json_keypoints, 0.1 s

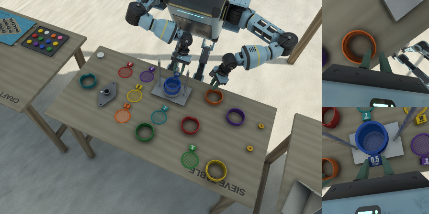R 460 51 107, 47 1 -88, 1 -100 -1, 35. L 430 273 63, 17 -20 -97, -77 -64 0, 24. Base. Camera 1358 346 1241, -48 -21 -85, -42 91 1
{"right": {"points": [403.3, 50.6, 213.4, 459.6, 78.9, 107.6, 459.8, 24.1, 107.3]}, "left": {"points": [410.0, 296.7, 178.4, 413.2, 258.4, 62.6, 447.0, 286.8, 62.6]}, "base": [0.0, 0.0, 0.000]}

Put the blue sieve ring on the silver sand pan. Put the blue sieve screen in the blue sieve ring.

{"right": {"points": [409.5, 48.5, 204.9, 460.7, 59.4, 96.5, 460.8, 39.4, 96.3]}, "left": {"points": [414.4, 295.6, 164.6, 417.6, 257.3, 48.8, 451.3, 285.7, 48.7]}}
